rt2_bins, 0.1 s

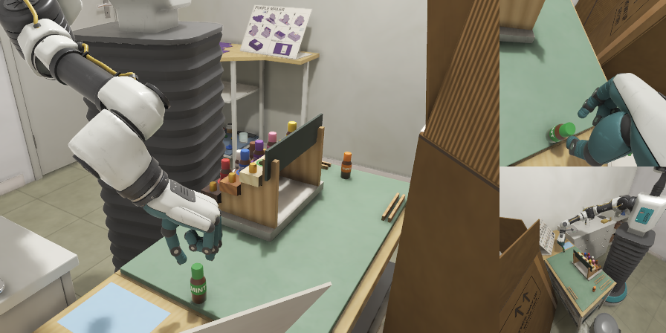R 349 -598 105, 0 0 -100, 88 47 0, 15, tips 15 25 124, 15 68 126, 6 43 74, -10 40 66, -21 39 60. Base. Camera 586 -1083 513, -27 86 -43, 96 29 0

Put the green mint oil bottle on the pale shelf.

0 128 129 123 128 128 128 213 128 128 128 128 128 128 128 128 128 128 128 128 128 128 128 128 128 128
